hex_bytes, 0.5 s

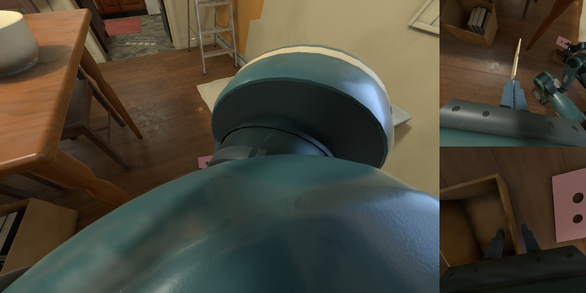R -33 865 344, -7 100 -2, -18 0 98, 36. L -410 213 -257, -15 92 37, 93 0 37, 2. Base. Head -62 55. Camera 941, 0 82 58, 100 0 0

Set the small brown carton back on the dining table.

801809802800800800FFB800800800800800800FF6800800800800800
